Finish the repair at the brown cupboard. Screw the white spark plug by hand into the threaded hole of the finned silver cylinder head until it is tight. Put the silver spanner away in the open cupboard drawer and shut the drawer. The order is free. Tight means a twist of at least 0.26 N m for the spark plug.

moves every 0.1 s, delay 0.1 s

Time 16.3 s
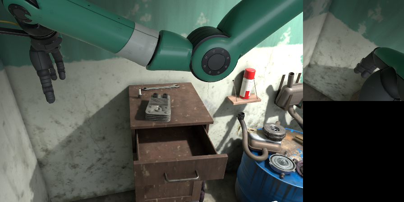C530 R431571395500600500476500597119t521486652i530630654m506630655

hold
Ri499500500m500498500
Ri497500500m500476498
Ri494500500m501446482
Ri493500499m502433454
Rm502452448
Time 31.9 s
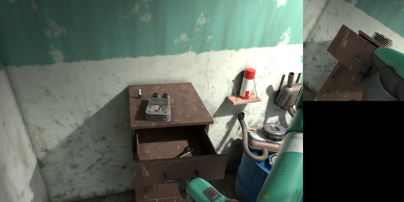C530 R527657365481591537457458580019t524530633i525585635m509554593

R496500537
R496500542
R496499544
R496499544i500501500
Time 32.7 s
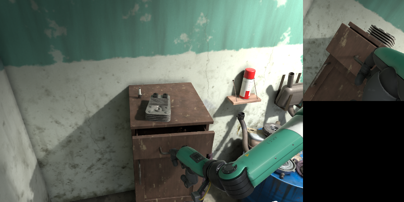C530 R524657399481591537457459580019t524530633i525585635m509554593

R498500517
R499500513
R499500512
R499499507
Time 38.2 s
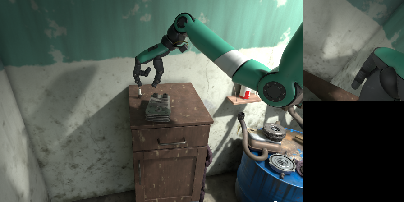C530 R492600462493600504400493496024t522526653i523587655m509554593

R482506535498483494500
R482506534498484494500
R489503522499490497500
hold
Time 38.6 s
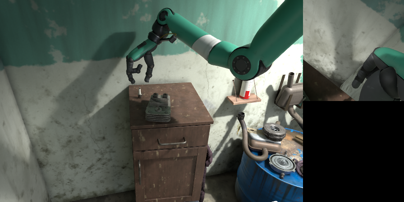C530 R486603475500600500404500473023t521528654i522588655m509554593

R501500500500500500500
R500501500500500500500
hold
R500501499500499500500t500503500i500498500
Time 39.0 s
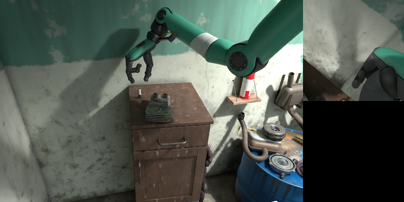C530 R486603475500600500404500473023t521528654i522588655m509554593

R500506500500493500500t500504499
R499513501500487500500t501509498i501493499m500500498
R499518501500483500500t500501500i499500500m500501500
R499520501500482500500t500504499i500496499m500500499
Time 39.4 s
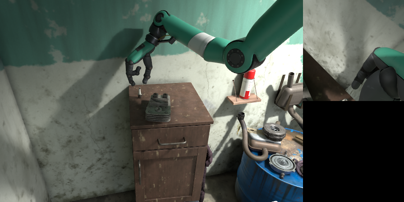C530 R486609475500600500412500453016t522534653i523585654m509555592

R500522501500483500500t500496501i500501501m500500501
R500524500500484500500
R500521500500489500500
R500515500t500499500
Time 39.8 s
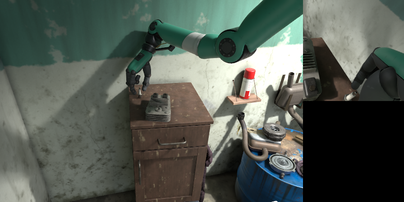C530 R485618476500600500423500437018t522531653i523585655m509554593

R501508500501499500500
hold
R500500500500500500500
hold
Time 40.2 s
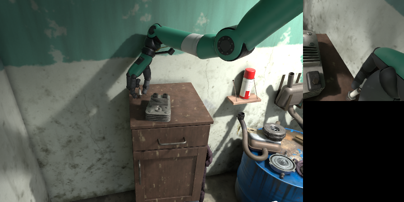C530 R486620476500600500423500436019t522531653i523585655m509554593

hold
R501499499t500502500i500498500
Rt500504500i500494499
R501500499t501515497i502484496m500500497
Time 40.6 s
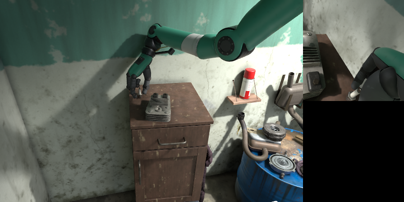C530 R486620475500600500423500436016t522533653i523583655m509554593

Rt499503500i500495500m500500501
Rt499502501i500499501m500500501
Rt500502500i500498500m500500501
Rt502520494i503481493m500500497
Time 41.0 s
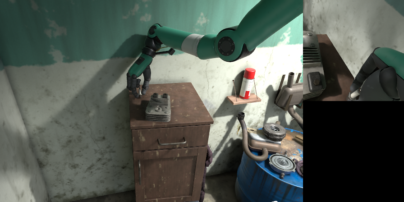C530 R486620475500600500423500436007t521538653i524576655m509554593

Rt504533488i506469487m500499496
Rt504532487i506469486m500500496
R500496500m500500496
R500480500t504531487m500500496
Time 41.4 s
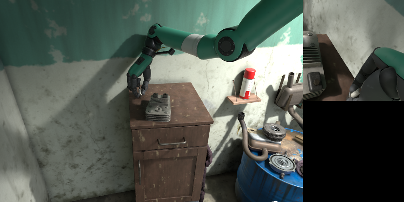C530 R486620475500600500423500436001t522542652i524573653m509554588

R501463498m500500496
R506458488m500500496
R511464476
R518480464m500500496
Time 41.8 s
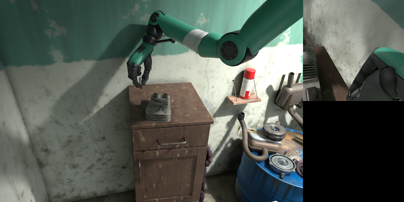C530 R489603470500600501423500436001t521542652i524573654m509554583

R522495455
R524502450499499500500
R525503450m500501498
R525503450
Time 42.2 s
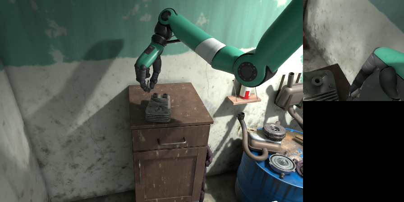C530 R499602449499600501423500436001t521542652i524573654m509554580

R523502454
R514502472
R505501490
hold
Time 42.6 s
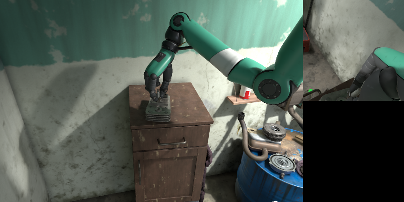C530 R506603437499600501423500436002t521542652i524573654m509555579

R500500500499499499500
hold
hold
R500509500
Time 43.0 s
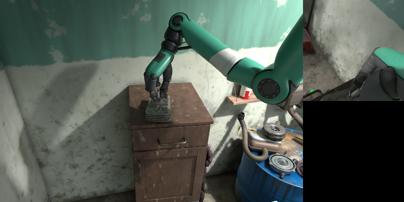C530 R506603437500600500424500435002t521542652i524573654m509555579

R501517500
R501515500
R500509500
R500506500
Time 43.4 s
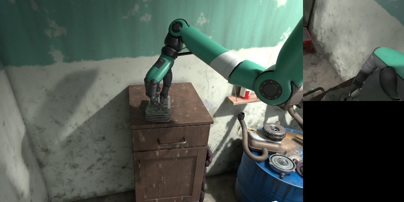C530 R506609437500600500424500435002t521542652i524573654m509555579

R500504500
R500502500
hold
hold
R500501500500508500500
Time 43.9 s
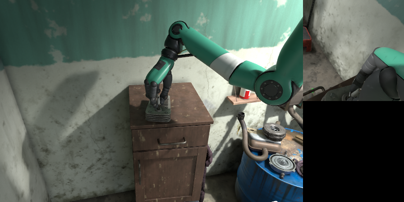C530 R506610437500600500424500435002t521542652i524573654m509555579

R500501500500518500500
R500501500501533500500
R500501500501547500500
R501501500500551500500
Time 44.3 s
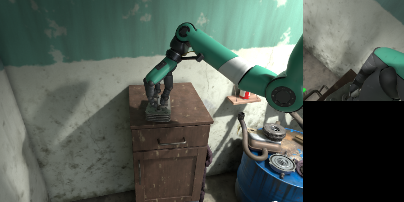C530 R506610437501600500403501478002t521542652i524573654m509555579

R501502500500549501500
R501502499501546501500
R501501499501543500500
R501501500501542500500
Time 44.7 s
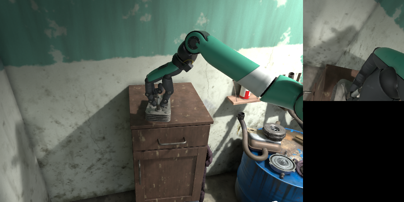C530 R506610437500600499411501546002t521542652i524573654m509555579

R501502499501542500500
R501502499501542500500
R501501500501544499500
R501501500500548499500t506530487m500501500
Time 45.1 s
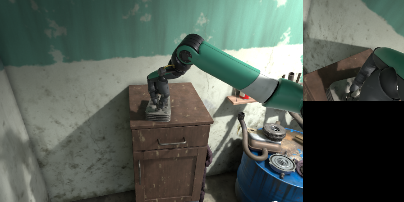C530 R506610437500600499458500591002t521542652i524573654m509555579

R500501499500544499500
R500501499501532499500
R500501500501519499500
hold
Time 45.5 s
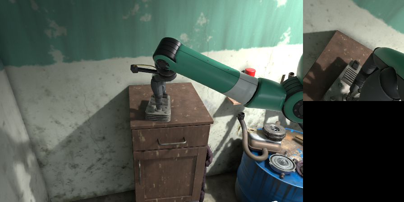C530 R506610437500600500507500600002t521542652i524573654m509556579

hold
R500499500t504525491i504476490
R500498500t502510497i502490497
R500498500t500499500i500501500
Rt500499500
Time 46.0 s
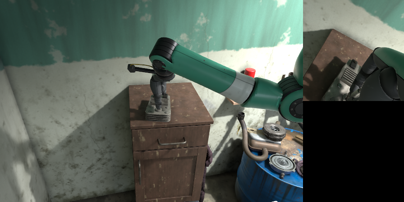C530 R506610437500600500508500600004t521541652i524574654m509556579

Rt500499500i500501500
Rt500498500i500501500
Ri499502500
hold
R501500500500499500500
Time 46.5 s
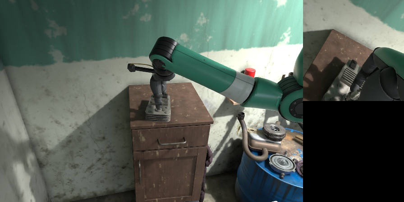C530 R506610437500600500508500600008t521538652i524577654m509556579

R501500500500493500500t500498500i500501500m500498504
R500500500500484500500i500502500m500499504
R500500500499468500500i500502501m500500507
R500500500499455500500t501498501i500502501m500500505
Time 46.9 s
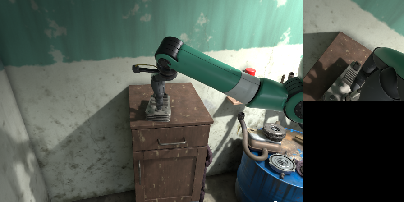C530 R506610436501600500480501598011t521536652i524579654m509555583

R500499500500453501500m500497506
R500499501500455502500m500498505
R500500501500457501500m499500506
R500500501500458501500
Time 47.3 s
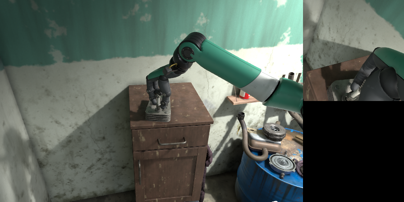C530 R506610437501600500422501562012t522535653i524580655m509553591

R500499500500458501500m500501502
R500499500499457501500
R499500501499455500500
R499500501499451500500t500506500i500494500
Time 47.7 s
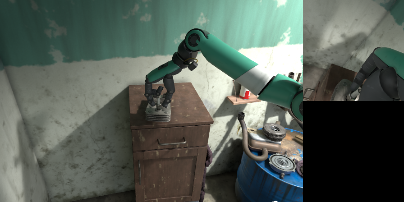C530 R506610437500600501400500500012t522535653i524580655m509554593

R499499501499448500500
R499499501499455500500i501494500
R500499500499469499500t499505500i500498500
R500499500499483499500t500506498i501493498
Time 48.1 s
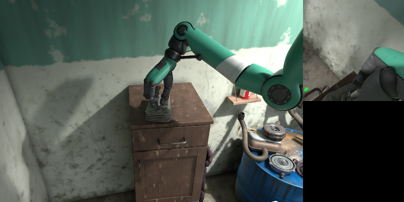C530 R506610437499600501420500440005t522540654i524576656m509554593

R500500500499493499500t501519494i503480493m500500497
R500500500499503499500t503530488i506468486m500499496
R500500500499512500500t504534486i507465484
R501500500500525500500i507465484m500500496
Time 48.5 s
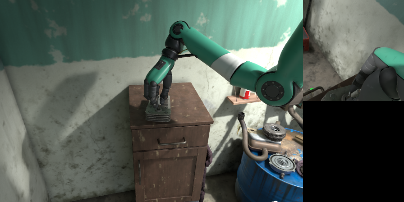C530 R506610437500600500419500442001t521542653i524573655m509553589

R501501500500540500500t506534485m500500496
R501502500500549500500m500500496
R501502500501550500500m500500496
R501502500501547500500
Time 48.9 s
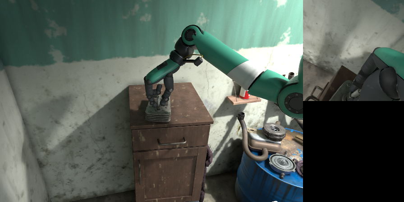C530 R506610437501600499400501506000t519542653i524573655m509553584

R501502500501544500500m500500496
R501502500501542500500
R501502500501542500500
R501502500501542500500m500501498
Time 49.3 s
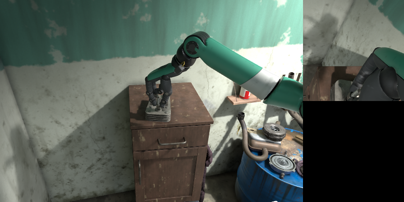C530 R506610437500600499425500566000t520542653i524573655m509553581

R501502499501542499500
R501502499500546499500
R501501500500548499500t506527490i505472488m500501499
R501500499500538499500t503511497i502489497m500501500
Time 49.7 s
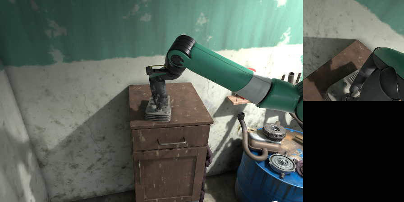C530 R506610437499600500491500600002t519542653i526573655m509555579

R501499499500525499500t500499500i499500500m500499501
R500499500500513499500i497501500m500499501
Rt500499500i498502500
Rt500499499
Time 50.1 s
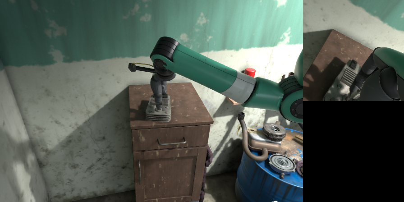C530 R506610437499600500508500600005t519540653i524575655m509554580

R500499499500500499500t501496499i500505499m500500501
Rt502495500i500506499m500498504
R500500500m500500508
R500500500500499500500t501498501i499502500m500500506
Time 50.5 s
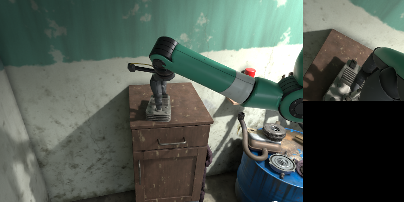C530 R506610436500600500508500600012t521535653i524581654m509553584

R500500500500493500500m500501507
R500500500500485500500m500500503
R500500501500470500500i500499500m500500503
R500500501500457500500m500500503
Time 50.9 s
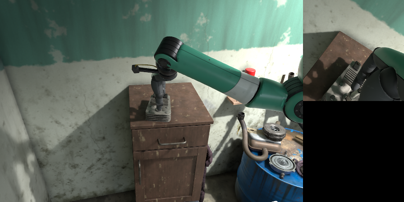C530 R506610436501600500482500598013t521535653i523581655m509553590

R501500500500453501500
R500499500500455501500m499501502
R500499501500457501500
R500499501499458501500
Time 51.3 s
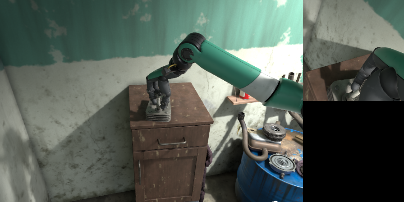C530 R506610437501600500418501558013t521535653i523581655m508554593

R500500501499458501500
R499500501500457501500
R499499500500455501500
R499499500499452500500t500505500i500496500
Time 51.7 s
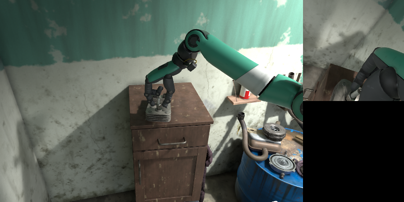C530 R506610437500600501400500503013t521535653i523581655m508554593

R499500501499448499500
R500499501499453499500t500505500i500496500
R500498500498468500500t500504500i500496500
R500499500498482500500t500504500i500496500
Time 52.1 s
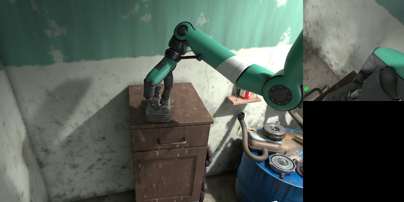C530 R506610437499600501419500441006t521539653i524576655m508554593

R500500501499493499500t500499500i500495500
R500500500500502499500t501505498i501495498
R500500500500510499500t501519494i503482494m500500497
R500501500500522500500t503532488i505471487m501499496
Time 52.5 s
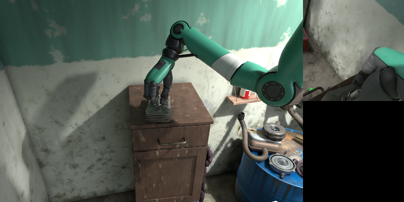C530 R506610437500600500416500446002t521541653i524574655m508554591

R500502500500539500500t504535486i506467485
R501502499500549500500m500500496
R501502499501549500500t510534486m500500496
R501502501501547501500t513534486m500500496
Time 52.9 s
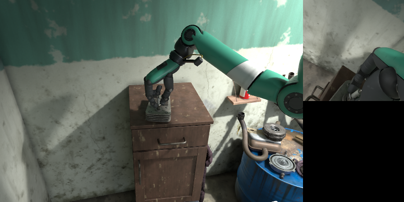C530 R506610436501600499400501504000t515543652i527571654m509554587

R501502501501545501500t514534486m500500496
R501502501501543500500
R501502500501542500500m500500496
R501502500501541500500
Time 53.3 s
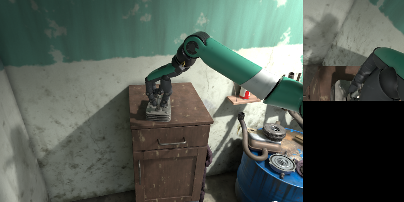C530 R506610437500600499430500571000t516543652i526572654m509554582

R501502500501542499500t514534485m500501497
R501502500501546499500
R501501499500548499500t512529489i503473488
R501500499500539499500t505513497i501488496
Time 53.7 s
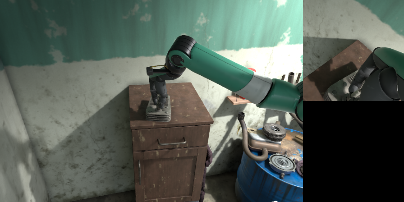C530 R506610437499600499483500599001t518543652i526573655m509555580

R500499499501526499500t498500500i501500500m500499501
R500499499500513499500t498499500i501500500
Rt498499499i500501499
R500499500500495499500t500498499i500501499
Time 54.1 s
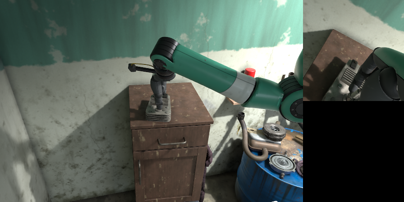C530 R506610436499600500508500600004t516541653i526575655m509554580

R500500500500486499500t500495500i500503500m500500501
R500500500500471500500t502494500i498506500m500500506
R500500500500457500500t503496501i497505500m500500508
R501499500500453501500t504498501i498502500m500500508
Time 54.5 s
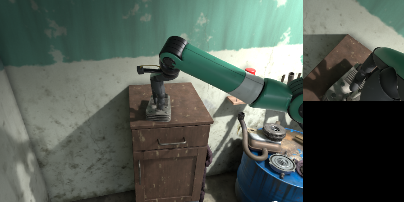C530 R506610436501600500466501594012t518535652i524580654m509554586

R500499501500454501500t503500501m500501506
R500499501500456501500i499500500m500500503
R500499501500458501500m500501503
R500499501499458501500t501500500m500500502
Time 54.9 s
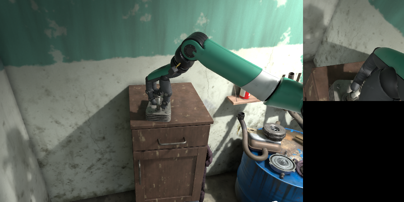C530 R506610437501600501414501552012t521535653i523581655m509554591

R499500500499457501500
R499499500499455501500
R499499501499452500500t500505500i500497500
R499500501499449500500i500496500
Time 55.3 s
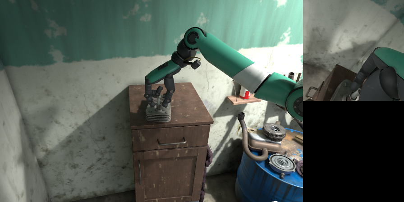C530 R506610437500600501401500485011t521536653i523581655m509554593

R500499501499452500500t500505500
R500498501499465500500t500500499i501496500
R499499500499480500500i501496500
R499499500499492499500t500499500i501496500
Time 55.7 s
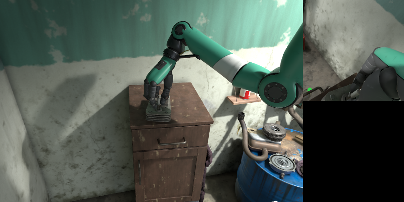C530 R506610437499600500423500436006t522539653i524576655m509554593

R500499500499501499500t500499500i500496500
R501500500500510500500t500502500i500497499
R501501500500522500500t501516495i502485494m500500497
R500502500500538499500t503528490i505473488m500499496
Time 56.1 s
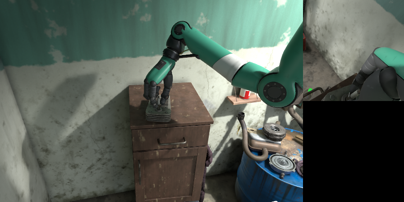C530 R506610437500600500414500449004t521540653i524573654m509554592

R501502500500548500500t504533487i506468485
R501502500501550501500m500500496
R501502500501548500500t506531487m500500496
R501502500501545500500m500500496
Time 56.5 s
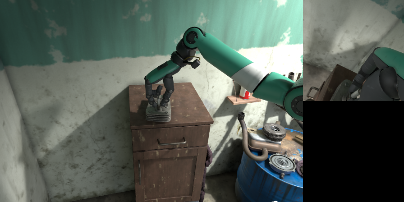C530 R506610437501600499402501520001t519542652i525572654m509554587

R501502500501543501500m500500496
R501502499501542501500
R501502499501541500500m500500496
R501502499501542499500
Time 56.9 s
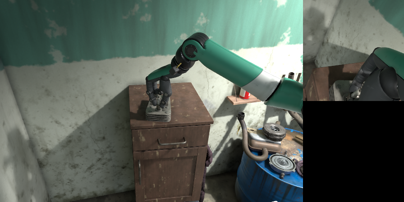C530 R506610437500600499434500575001t519542652i525572654m509554583

R501501499500545499500t507531488i505468485m500501497
R500501499500549499500t507527490i505471487
R500500499501541499500t503513496i502486495m500501500
R500499499501528499500t499500500i501500500m500499501
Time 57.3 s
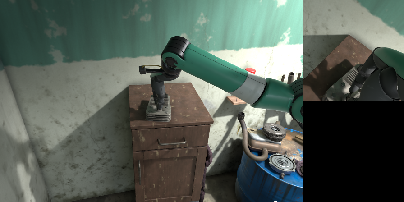C530 R506610437499600500495500600002t520541652i524573654m509555580

R500498499500515499500t499499500i501501500
Ri500501500m500499501
Rt500498499i500501499
R500499500500500500500t501497499i500502499
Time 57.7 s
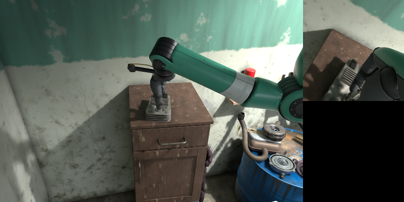C530 R506610436500600500508500600006t519539652i525576654m509553581

hold
hold
R500500500500492500500t500499501i499502501m500500504
R500500500500482500500t501499501i499502501m500500507
